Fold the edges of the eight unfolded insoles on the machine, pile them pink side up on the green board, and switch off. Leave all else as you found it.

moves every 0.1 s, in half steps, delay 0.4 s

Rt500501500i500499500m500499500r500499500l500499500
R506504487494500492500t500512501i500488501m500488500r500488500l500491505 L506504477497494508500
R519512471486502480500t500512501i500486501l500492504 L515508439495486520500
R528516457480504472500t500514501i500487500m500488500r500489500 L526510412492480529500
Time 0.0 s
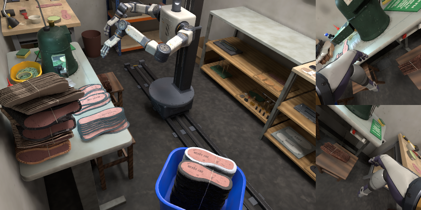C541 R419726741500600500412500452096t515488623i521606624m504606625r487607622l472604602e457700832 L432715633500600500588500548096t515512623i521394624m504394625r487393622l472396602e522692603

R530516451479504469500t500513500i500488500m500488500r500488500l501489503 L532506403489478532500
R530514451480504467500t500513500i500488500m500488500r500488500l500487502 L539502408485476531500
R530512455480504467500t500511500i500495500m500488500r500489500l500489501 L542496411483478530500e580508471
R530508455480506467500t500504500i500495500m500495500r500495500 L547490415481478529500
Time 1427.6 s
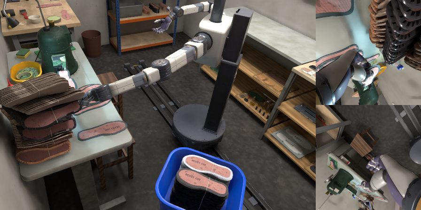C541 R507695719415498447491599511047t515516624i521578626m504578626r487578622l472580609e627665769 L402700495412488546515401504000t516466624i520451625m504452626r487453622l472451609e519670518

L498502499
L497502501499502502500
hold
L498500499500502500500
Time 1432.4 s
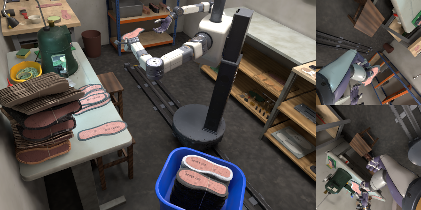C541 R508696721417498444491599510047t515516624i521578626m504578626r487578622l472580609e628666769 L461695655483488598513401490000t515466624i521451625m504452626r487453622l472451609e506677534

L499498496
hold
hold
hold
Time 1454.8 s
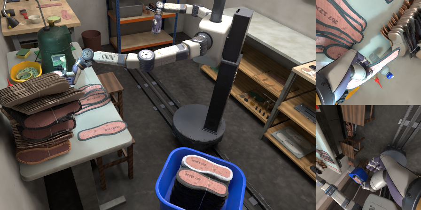C541 R507696709498499400486599499047t515516624i521578625m504577626r488578622l472580609e595674763 L379699521411500454489403521000t515461624i520446625m504449625r487453622l472451609e498674547

L509500510
L511500506
L512500502500498500500
L513500500500496500500
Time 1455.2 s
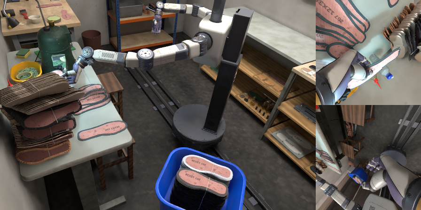C541 R507696709498499400486599499047t515516624i521578625m504577626r488578622l472580609e595674763 L380699523414500449488403521000t515461624i520446625m504449625r487453622l472451609e497674549

L511500498500498500500
L510500495500504500500
L505500491500512500500
L500500487500520500500
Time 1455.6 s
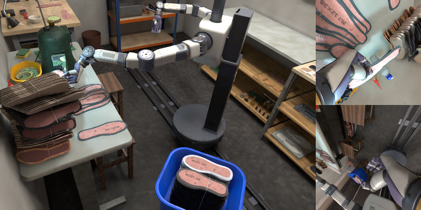C541 R507696709498499400486599499047t515516624i521578625m504577626r488578622l472580609e595674763 L383699524415500447487403520000t515461624i520446625m504449625r487453622l472451609e498674546

L496500488500528500500
L493500489500532500500
L493500491500532500500
L493500495500530500500
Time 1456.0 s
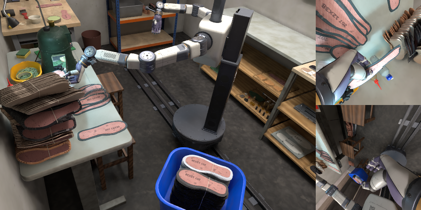C541 R507696709498498400486599499047t515516624i521578625m504577626r488578622l472580609e595674763 L384699523413500451488403521000t515461624i520446625m504449625r487453622l472451609e501675541

L496500499500528500500
L497500501500526500500
L499500502500522500500
L501500504500522500500
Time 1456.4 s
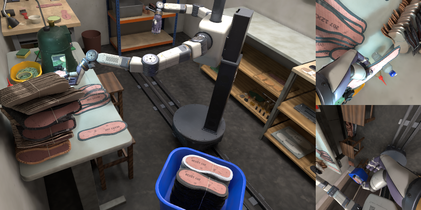C541 R507696709498498400486599499047t515516624i521578625m504577626r488578622l472580609e595674763 L382699522405500468492403523000t515461625i520446625m504449625r487453622l472451609e504675535

L502500505500520500500
L506500508500516500500
L506498508500512500500
L507500511500512500500
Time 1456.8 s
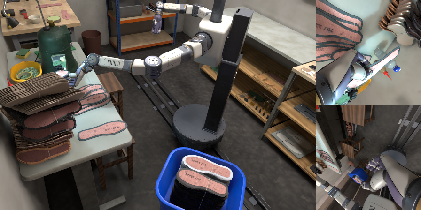C541 R507696709498498400486599499047t515516624i521578625m504577626r488578622l472580609e595674763 L382699523401500486497403523000t515461625i520446625m504449625r487453622l472451609e509674529

L505500510500512500500
L506500513500512500500
L505500510500510500500
L506500513500510500500
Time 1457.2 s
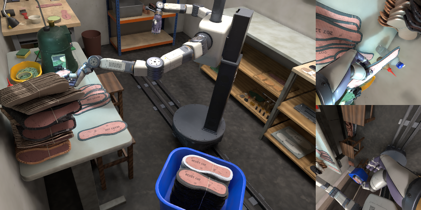C541 R507696709498499400486599499047t515516624i521578625m504577626r488578622l472580609e595674763 L382699524400500496499403524000t515461625i520446625m504449625r487453622l472451609e510674527

L505498510500510500500
L505500510500512500500
L504500508500512500500
L505500510500514500500
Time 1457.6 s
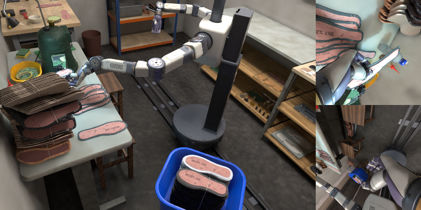C541 R507696709498499400486599499047t515516624i521578625m504577626r488578622l472580609e595674763 L383699527400500504501403524000t515461625i520446625m504449625r487453622l472451609e512674525

L504500512500514500500
L505500510500514500500
L505500510500512500500
L506500508500512500500
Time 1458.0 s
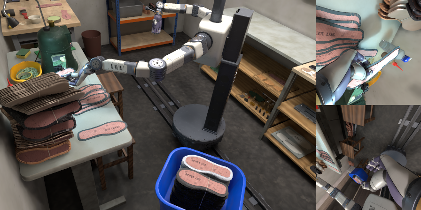C541 R507696709498498400486599499047t515516624i521578625m504577626r488578622l472580609e595674763 L384699529401500511503403524000t515461625i520446625m504449625r487453622l472451609e514674523

L505500510500514500500
L504500508500510500500
L502500505500506500500
hold
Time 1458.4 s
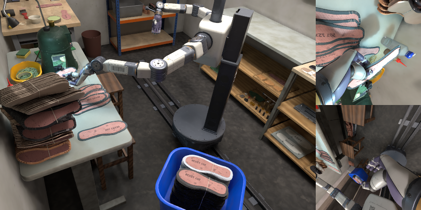C541 R507696709498498400486599499047t515516624i521578625m504577626r488578622l472580609e595674763 L385699531402500520505403523000t515461625i520446625m504449625r487453622l472451609e515674522

hold
Lt499485495
hold
hold
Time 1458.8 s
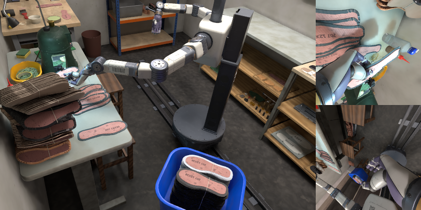C541 R507696709498498400486599499047t515516624i521578625m504577626r488578622l472580609e595674763 L386699533404500527507403523000t515461625i520446625m504449625r487453622l472451609e516674521

L501500503500504500500
L506498506500508500500
L509498512500510500500
L512500515500508500500
